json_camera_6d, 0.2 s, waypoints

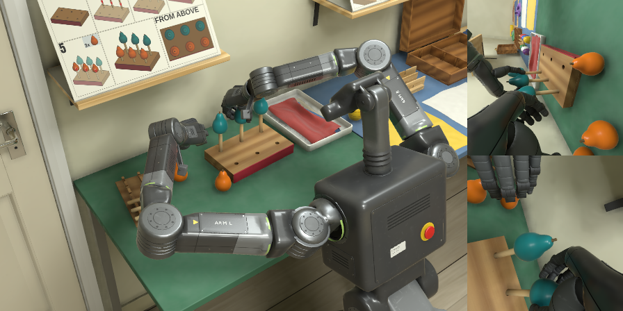R 17 -121 1670, 17 50 85, -91 -26 33, 40, tips 16 15 124, 21 68 125, 4 72 125, -12 66 122, -28 90 109. L -140 -32 1570, -33 20 92, -89 27 -38, 59, tips 15 -10 124, 21 -84 125, 4 -84 125, -13 -84 121, -27 -87 109. Base. Camera 1083, 0 -78 -62
{"right": {"position": [0.017, -0.121, 1.670], "rotation": [-0.388, 0.827, -0.407, -0.906, -0.260, 0.334], "gripper": 0.040, "thumb": [0.016, 0.015, 0.124], "index": [0.021, 0.068, 0.125], "middle": [0.004, 0.072, 0.125], "ring": [-0.012, 0.066, 0.122], "little": [-0.028, 0.090, 0.109]}, "left": {"position": [-0.140, -0.032, 1.570], "rotation": [0.321, 0.943, -0.087, -0.886, 0.267, -0.379], "gripper": 0.059, "thumb": [0.015, -0.010, 0.124], "index": [0.021, -0.084, 0.125], "middle": [0.004, -0.084, 0.125], "ring": [-0.013, -0.084, 0.121], "little": [-0.027, -0.087, 0.109]}, "base": [0.000, 0.000, 0.000]}

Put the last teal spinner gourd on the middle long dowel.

{"right": {"position": [0.018, -0.121, 1.670], "rotation": [-0.387, 0.827, -0.407, -0.906, -0.260, 0.334], "gripper": 0.026, "thumb": [0.015, 0.015, 0.124], "index": [0.021, 0.067, 0.125], "middle": [0.004, 0.071, 0.125], "ring": [-0.012, 0.064, 0.122], "little": [-0.027, 0.090, 0.109]}, "left": {"position": [-0.140, -0.032, 1.571], "rotation": [0.321, 0.943, -0.087, -0.886, 0.267, -0.379], "gripper": 0.059, "thumb": [0.015, -0.009, 0.124], "index": [0.021, -0.084, 0.125], "middle": [0.004, -0.083, 0.125], "ring": [-0.013, -0.083, 0.122], "little": [-0.027, -0.087, 0.109]}, "base": [0.000, 0.000, 0.000]}
